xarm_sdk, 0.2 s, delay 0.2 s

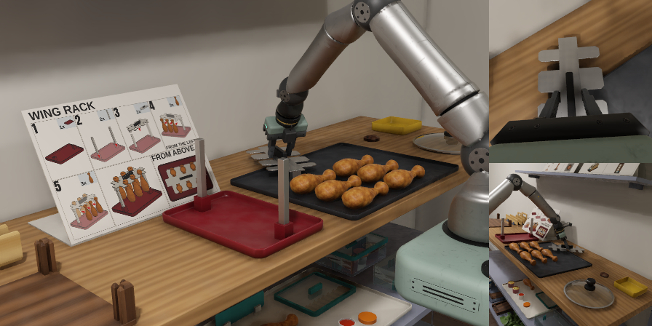R 689 -115 44, 44 -24 -87, -48 -88 0, 43. Camera -421 1143 514, 68 -68 -29, -71 -70 -3
arm.set_servo_cartesian([689.0, -115.3, 44.3, 180.0, -29.8, -28.8])
arm.set_gripper_position(336)

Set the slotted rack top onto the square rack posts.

arm.set_servo_cartesian([689.3, -115.3, 44.3, 179.7, -29.4, -28.6])
arm.set_gripper_position(32)
